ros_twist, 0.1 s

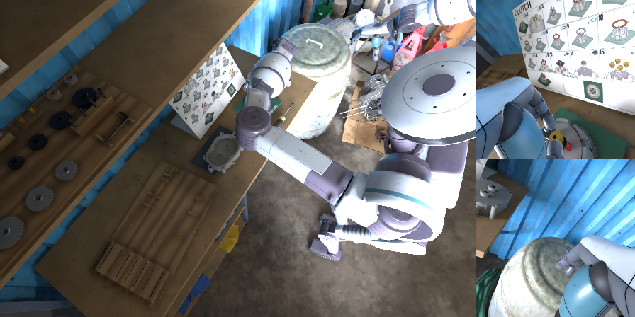R 299 -654 151, 0 0 -100, 94 -35 0, 119, tips 21 -14 152, 30 130 154, 6 130 155. L 688 -252 100, 0 0 -100, -65 -76 0, 8, tips 24 -38 134, 26 -78 135, 8 -55 92. Base. Camera 324 556 1185, 23 -37 -90, -89 -44 -5

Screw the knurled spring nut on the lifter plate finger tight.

right_twist: {linear: {x: 0.000, y: 0.000, z: 0.000}, angular: {x: 0.00, y: 0.00, z: 0.00}}
right_gripper: {position: 0.119}
right_thumb: {thumb_x: 0.000, thumb_y: 0.000, thumb_z: 0.000}
right_index: {index_x: 0.000, index_y: 0.000, index_z: 0.000}
right_middle: {middle_x: 0.000, middle_y: 0.000, middle_z: 0.000}
left_twist: {linear: {x: 0.000, y: 0.000, z: 0.000}, angular: {x: 0.00, y: 0.00, z: 0.00}}
left_gripper: {position: 0.006}
left_thumb: {thumb_x: 0.001, thumb_y: -0.029, thumb_z: 0.000}
left_index: {index_x: 0.004, index_y: 0.029, index_z: 0.001}
left_middle: {middle_x: 0.000, middle_y: 0.000, middle_z: 0.000}
cmd_vel: {linear: {x: 0.000, y: 0.000}, angular: {z: 0.00}}
